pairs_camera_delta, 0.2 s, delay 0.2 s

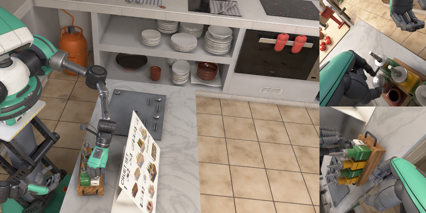R -454 281 1285, 30 -55 78, 56 76 33, 30, tips 15 24 125, 21 70 125, 4 69 125, -12 70 122, -28 72 109. L -282 287 1316, -8 74 66, 30 -62 73, 15, tips 14 -25 125, 15 -67 126, 7 -44 74, -10 -40 66, -22 -39 60. Base. Camera 1232, 9 -75 -66

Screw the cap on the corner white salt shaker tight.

R: position x=+0 y=-1 z=+0 rotation rx=-0.1 ry=+0.0 rz=+0.0 grip=+1 thumb thumb_x=+0 thumb_y=+0 thumb_z=+0 middle middle_x=+0 middle_y=+0 middle_z=+0 ring ring_x=+0 ring_y=+0 ring_z=+0 little little_x=+0 little_y=-1 little_z=+0 | L: position x=+0 y=-1 z=-1 rotation rx=+3.3 ry=-30.5 rz=-27.2 grip=-2 thumb thumb_x=+0 thumb_y=-3 thumb_z=+0 index index_x=+0 index_y=+1 index_z=+0 middle middle_x=+0 middle_y=+0 middle_z=-1 ring ring_x=+0 ring_y=+0 ring_z=-1 little little_x=+0 little_y=+0 little_z=+0 | base forward=+0 left=+0 turn_left=+0.0
